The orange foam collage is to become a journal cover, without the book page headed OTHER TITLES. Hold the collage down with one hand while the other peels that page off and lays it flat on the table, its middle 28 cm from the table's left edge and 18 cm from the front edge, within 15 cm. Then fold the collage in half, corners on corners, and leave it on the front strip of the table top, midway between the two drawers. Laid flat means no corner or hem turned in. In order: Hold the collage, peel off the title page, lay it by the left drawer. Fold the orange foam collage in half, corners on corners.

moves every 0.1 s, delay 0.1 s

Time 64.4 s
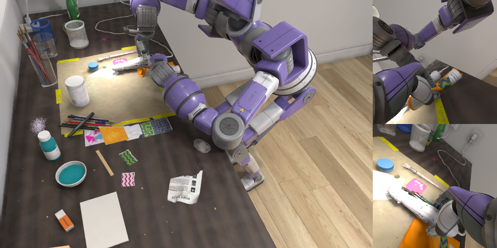C545 R455682528508597479465523591047t515516624i521577625m504578625r488579622e461630589 L473684508486588544514546412000t516461623i517446624m507455562r490457556e531671414

Rt500503500i500496500m500495500r500495500
Rt500503500i500496500m500495500r500495500
Rt500499500i500501500m500499500r500494500
Rt500507499i500498499m500499499
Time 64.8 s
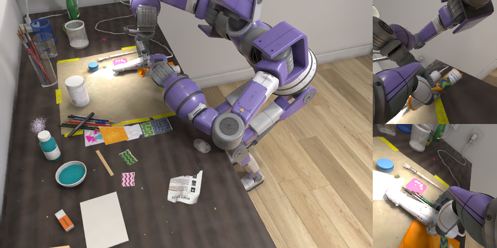C545 R455682528508597479465523591042t515517624i521574625m504574626r488573622e461630589 L473684508486588544514546412000t516461623i517446624m507455562r490457556e531671414

Rt501515498i500493499m500497499r500497499
Rt501519497i500491499m500495499r500496499
Rm500495499
Rt501518496i499489498m500493498
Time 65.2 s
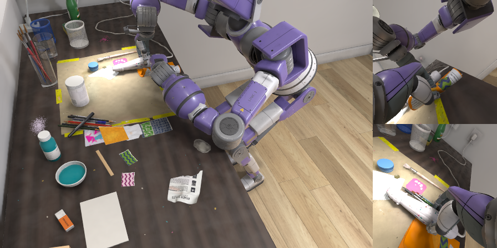C545 R455682528508597479465523591039t516519624i521573625m504574625r487573622e461630589 L473684508486588544514546412000t516461623i517446624m507455562r490457556e531671414

hold
hold
Rt500519496r501496499
hold
R501499500
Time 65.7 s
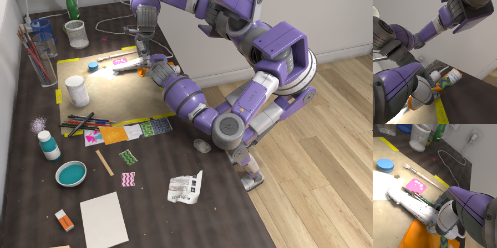C545 R455682528508597479465523591039t516519624i520573625m504573625r488572622e461630589 L473684508486588544514546412000t516461623i517446624m507455562r490457556e531671414

R501493499
R501487497
R502487490e498489489 L499500501501500500500e499498500
R503492484 L499501502
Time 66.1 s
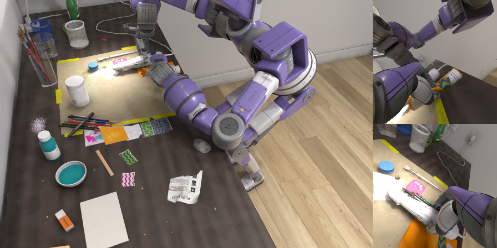C545 R456678527508597479465523591039t516519624i520573625m504573625r488572622e461628587 L473684508486588545514547413000t516461623i517446624m507455562r490457556e530670414

R503497481 L498501502
R504502482
R503508488e497498488 L499500501
R501510494e499498493
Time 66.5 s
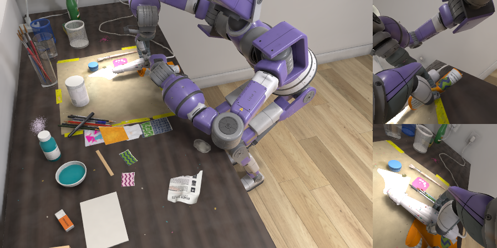C545 R457679520508597479465523591039t516519624i520573625m504573625r488572622e459626580 L472684509486588545514547413000t516461623i517446624m507455562r490457556e530670414

R500506498e500498498
hold
Rt499519496i500490498m501494499
hold
